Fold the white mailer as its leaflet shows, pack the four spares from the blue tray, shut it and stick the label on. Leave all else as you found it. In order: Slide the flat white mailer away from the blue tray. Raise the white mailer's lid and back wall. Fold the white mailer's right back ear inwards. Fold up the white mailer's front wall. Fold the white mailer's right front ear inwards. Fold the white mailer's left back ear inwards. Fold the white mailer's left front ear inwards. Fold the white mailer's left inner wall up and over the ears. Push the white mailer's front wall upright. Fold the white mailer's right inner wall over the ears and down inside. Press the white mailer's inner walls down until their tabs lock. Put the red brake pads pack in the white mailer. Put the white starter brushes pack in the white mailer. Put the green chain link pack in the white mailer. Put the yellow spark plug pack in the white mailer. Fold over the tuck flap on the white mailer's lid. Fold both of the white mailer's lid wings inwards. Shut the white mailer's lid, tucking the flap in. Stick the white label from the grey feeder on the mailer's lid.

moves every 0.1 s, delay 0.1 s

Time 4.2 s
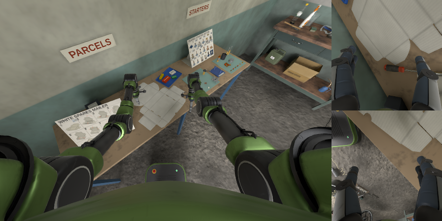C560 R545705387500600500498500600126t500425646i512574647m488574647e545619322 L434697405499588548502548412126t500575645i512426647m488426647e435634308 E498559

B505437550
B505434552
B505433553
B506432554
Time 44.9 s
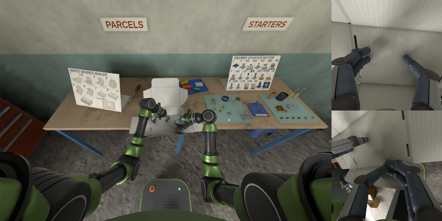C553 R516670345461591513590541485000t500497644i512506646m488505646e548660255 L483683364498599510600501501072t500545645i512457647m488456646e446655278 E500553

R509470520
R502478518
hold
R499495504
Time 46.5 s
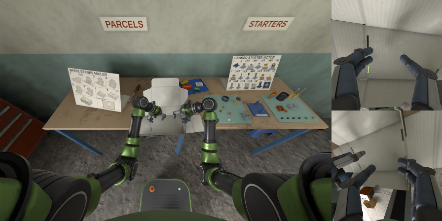C553 R516662355468594512593534488055t500463646i512535648m488535648e549657270 L476677363508599510599492506059t500538646i512463647m488462647e443655277 E500553

R489510510501496492500i500506499m500507499 L457484501499493487500t500495500i500505500m500505500
R490511509500496492500 L455489501499493488500t500495500i500505500m500505500
R490513508500496492500 L454494501498493488500t500495500i500505500m500505500
R490514506500497492500i500501500 L454498501498493488500t500495500i500505500m500505500
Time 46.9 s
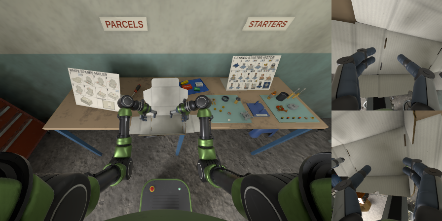C553 R513666358476596511596525492071t500455646i512543647m488544647e547656274 L462672363521597510596477514047t500532646i512468647m488467647e437655276 E500553

R490514505501497492500 L454500501498493488500t500495500i500505500m500505500
R490515504501497492500 L454501503499493488500t500495500i500505500m500505500
R491515503501496492500 L455502506499493488500t500495500i500505500m500505500
R491516503501496493500 L460504514499493488500t500495500i500505500m500505500
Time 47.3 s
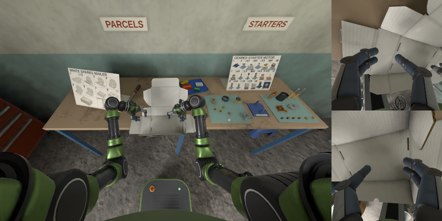C553 R510671360484598510599516495072t500455646i512544647m488544647e545655276 L448672364534594510591465522036t500526646i512474647m488473647e431655275 E500553

R491515502501496493500 L466506523499493487500t500495500i500505500m500505500
R491515502501497493500 L477508532499492488500t500495500i500505500m500505500
R491515503501497492500 L486509537499492488500t500495500i500505500m500505500
R491516503500497492500 L495510540499492488500t500495500i500505500m500505500
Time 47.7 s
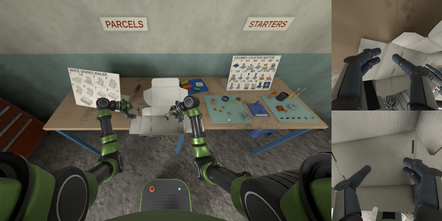C553 R508676361492599511600508500072t500455646i512544647m488544647e543655276 L438674372546588512583452530024t500520646i512480647m488479647e426653280 E500553

R492516502500497493500 L501512541499493488500t500495500i500505500m500505500
R494515501500497495500 L506514540499493488500t500495500i500505500m500505500
R497514500 L509515538499493488500t500495500i500505500m500505500
R499514499 L509513531499493490500t500495500i500505500m500505500
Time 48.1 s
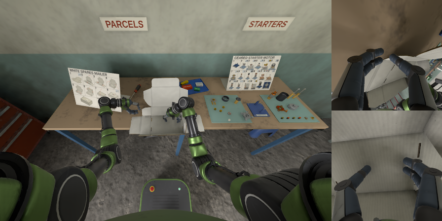C553 R505681362499599510600500503072t500455646i512544647m488544647e541654277 L438678386557581514573442537012t500514646i512486647m488485647e422648289 E500553

R501514499 L507511523500495492500t500495500i500505500m500505500
L505506513t500495500i500505500m500506500
R501511499m500499501 Lt500495500i500505500m500506500
L502502503500499500500i500505500m500506500
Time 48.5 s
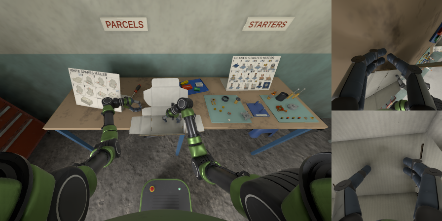C553 R505683363500599511600499503072t500455646i512544647m488545646e541654278 L440681394563576517565436541000t500508646i512492647m488491647e421644296 E500553

L501501501t500495498i500504498m500504498
Lt500487493i500510495m500510495
Rm500498502 Lt500481489i500515492m500515492
Rt500499500 Lt500486493i500511495m500511495
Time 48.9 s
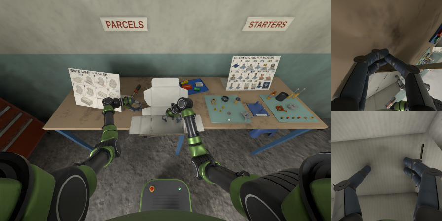C553 R505683364500599510600499503072t500455645i512544647m488545646e540654278 L441682394563576517565436541000t500503644i512496645m488496645e421644296 E500553

Lt500494497i500505498m500505498
Rm500497502 L501499501t500501501i500500501m500499501
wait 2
Li500501499
Rm500497503 L501500500t500500499
hold
Lt500499499m500501499
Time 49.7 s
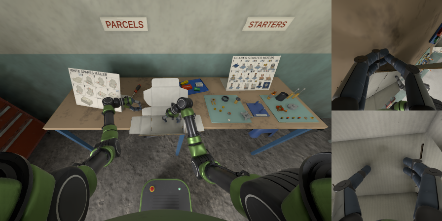C553 R505683364501599510600499503072t500455645i512544647m488545646e540654279 L441681395563576517565436541000t500504645i512495646m488495646e421644296 E500553

Rm500497502 L509500500
Rt500499501 L523500500
Rm500496502 L529499488
L522497467i500501500m500501500
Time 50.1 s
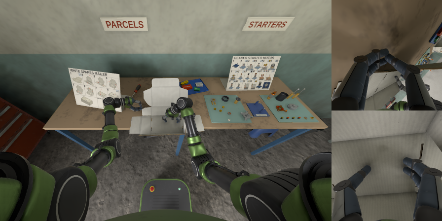C553 R505683364502599510600498503072t500455645i512544647m488545647e540654279 L443682395563576517565436541000t500504644i512496646m488495646e422645296 E500553

L514491452
L510483449t500498500i500502500
L515478455
L524477463
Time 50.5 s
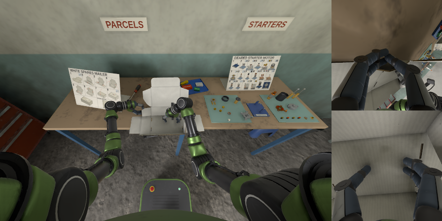C553 R505683364501599510600498503072t500455646i512544647m488544647e540654279 L449679383563576517565437542000t500504644i512496646m488495646e427652283 E500553

L533479473502502502500t500493497i500506497m500506497
L540482482505505508500
Rm500496501 L543487491509507512500t500490495i500509496m500509496
Rt500499500 L543493498511507515500t500492496i500507497m500507497
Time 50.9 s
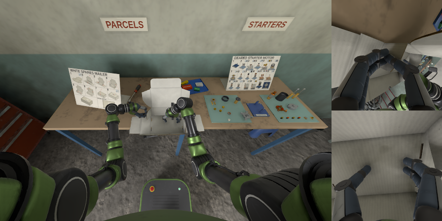C553 R505683364501599510600498503072t500455646i512544647m488545647e540654279 L458672373561577518568438539000t500502644i512496646m488495646e431657274 E500553

L539499504511507514500t500495498i500505498m500505498
Rt500499500 L533503509510506513500
L519500511508505510500t500494497i500506497
L499491511t500492496i500507497m500507497
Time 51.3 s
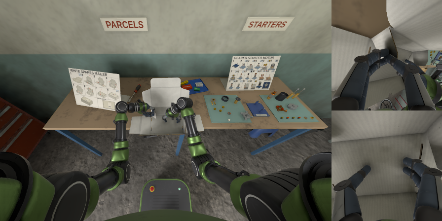C553 R505683364501599510600499503072t500455646i512544647m488544646e540654279 L470671373549584523580446526000t500502644i512496646m488496646e435657273 E500553

L482483513t500497499i500503499m500503499
L471480516t500497498i500504498m500504498
L468485505501500500500t500497499i500503499m500503499
L469495482502499498500i500504498
